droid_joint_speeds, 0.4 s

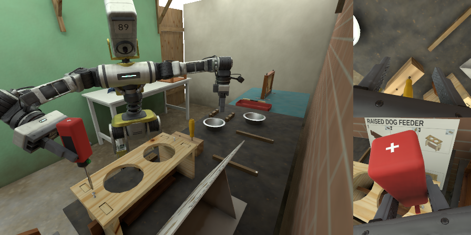R joints 80 44 -65 69 -67 61 -45, 626 -178 325, 39 72 -57, 88 -48 0, 42. L joints 110 83 -101 108 -85 97 -93, 370 409 262, -1 0 -100, 88 -48 -1, 72. Torso joints 464. Base. Camera 1041 -51 561, -87 29 -40, 33 94 -4

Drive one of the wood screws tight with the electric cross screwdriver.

[-0.02, -0.04, -0.02, -0.05, -0.02, 0.00, -0.02, 0.71, 0.00, 0.00, 0.00, 0.00, 0.00, 0.00, 0.00, 0.35, 0.000, 0.000, 0.000, 0.000]
